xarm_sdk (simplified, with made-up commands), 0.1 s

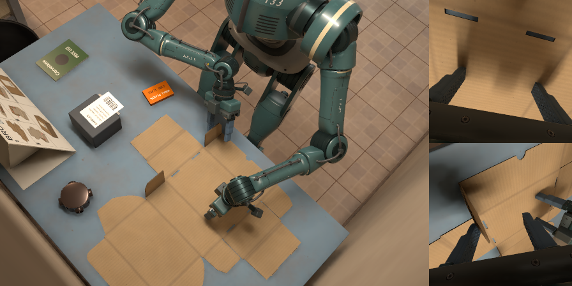R 322 102 88, 44 36 -82, 6 90 42, 68. L 469 249 16, -1 -21 -98, 100 -6 0, 104. Base. Camera 912 446 1359, -39 -23 -89, -66 75 9
right.set_servo_cartesian([322.5, 101.9, 87.6, 152.8, 22.2, 165.2])
right.set_gripper_position(523)
left.set_servo_cartesian([469.4, 248.9, 16.5, 180.0, 12.2, 86.8])
left.set_gripper_position(803)
base.move(0.0, 0.0, 0.0)

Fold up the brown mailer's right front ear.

right.set_servo_cartesian([326.6, 133.1, 79.0, 155.5, 20.2, 167.2])
right.set_gripper_position(307)
left.set_servo_cartesian([467.1, 247.3, 2.5, 180.1, 12.5, 86.8])
left.set_gripper_position(804)
base.move(0.0, -0.1, 0.0)
